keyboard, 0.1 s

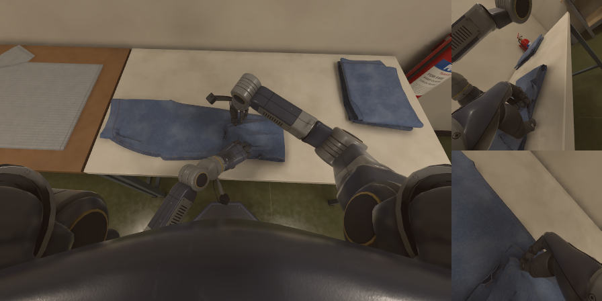R 37 602 399, 2 96 -29, -8 29 95, 0, tips 14 39 126, 22 48 125, 8 53 126, -13 47 122, -28 49 109. L 55 616 241, 22 91 36, -80 38 -46, 33, tips 14 -24 124, 21 -72 125, 4 -72 125, -12 -72 121, -28 -74 109. Base. Head 0 66. Camera 1459, 0 91 41, 100 0 0

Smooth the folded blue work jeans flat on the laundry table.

R> thumb -2 -21 9 index 2 15 5 middle 0 11 3 ring 0 8 0 little -1 8 0 L> a1 r5 s1 z11
